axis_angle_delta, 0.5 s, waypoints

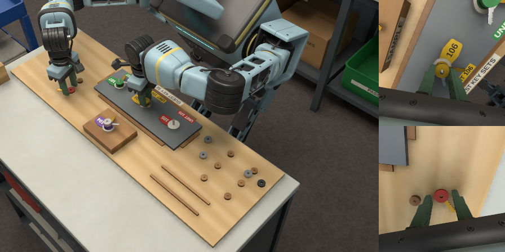R 535 -245 29, 0 0 -100, 94 34 0, 38. L 406 1 53, 1 0 -100, -95 -30 -1, 25. Base. Camera 1026 804 1097, -46 -45 -76, -70 72 0

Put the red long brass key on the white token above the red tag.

right position: 0.0 0.0 -0.5
left position: 0.0 0.0 0.0; rotation: 0.00 0.06 1.00 0.6; gripper: 1.7
